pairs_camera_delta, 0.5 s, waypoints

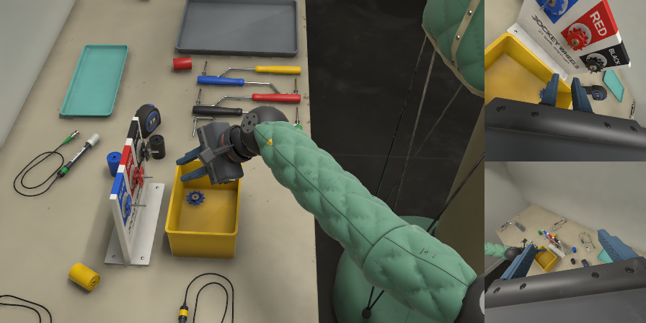R -81 -551 1095, -62 76 -19, -73 -47 50, 110. L -111 15 1124, -73 33 60, -27 -94 19, 23. Camera 1762, 0 -70 -71

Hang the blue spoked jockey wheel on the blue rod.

R: position x=+0 y=+0 z=+0 | L: position x=+14 y=-11 z=+15 rotation rx=+11.0 ry=+1.2 rz=-33.0
